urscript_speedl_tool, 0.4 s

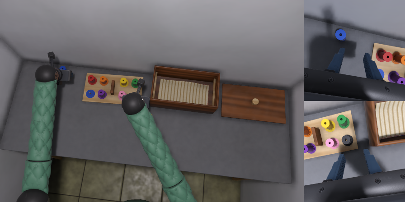R -58 1150 368, 3 93 37, 100 0 -7, 44. L -409 1190 512, 5 91 42, 99 0 -12, 44. Camera 1288, 1 95 30, 100 -1 0

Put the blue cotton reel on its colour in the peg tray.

speedl(in_tool([0.000, 0.000, 0.000, 0.00, 0.00, 0.00]), a=5) # right
rq_move(154) # right
speedl(in_tool([0.029, -0.093, 0.084, 0.00, 0.00, -0.02]), a=5) # left
rq_move(152) # left
